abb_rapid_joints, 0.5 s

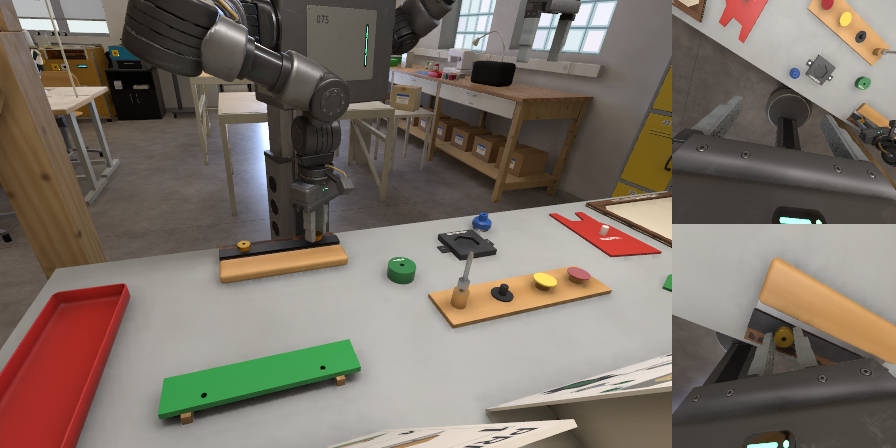R joints 92 37 -116 126 -68 -13 156, 398 -252 42, 0 0 -100, 34 -94 0, 26. L joints 131 17 -114 85 -84 39 152, 546 185 385, 0 0 -100, 0 -100 0, 110. Torso joints 796. Camera 930 -590 414, -70 52 -49, 58 81 3
T_ROB_R: MoveAbsJ [91.6,37.1,-116.3,125.6,-68.4,-13.3,155.6], vmax, fine, tool0;
T_ROB_R: g_MoveTo 26.4;
T_ROB_L: MoveAbsJ [130.8,17.4,-114.3,85.5,-83.8,39.3,151.8], vmax, fine, tool0;
T_ROB_L: g_MoveTo 110.0;
Set_torso [796.2];

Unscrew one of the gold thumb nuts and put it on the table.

T_ROB_R: MoveAbsJ [91.7,37.1,-116.6,125.5,-68.1,-13.4,132.3], vmax, fine, tool0;
T_ROB_R: g_MoveTo 0.0;
T_ROB_L: MoveAbsJ [130.8,17.4,-114.3,85.5,-83.7,39.2,151.8], vmax, fine, tool0;
